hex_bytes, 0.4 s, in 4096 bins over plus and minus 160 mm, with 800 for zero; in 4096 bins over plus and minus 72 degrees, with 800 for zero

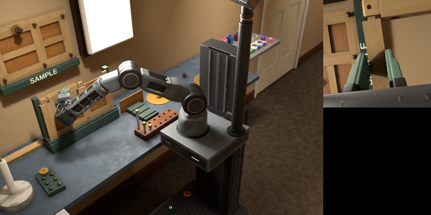R -498 855 1423, -20 -2 98, 3 100 2, 29. Base. Camera 1964, -3 56 83, 100 5 0

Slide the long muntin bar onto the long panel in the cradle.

7E58417F97F1801826FFF800800800
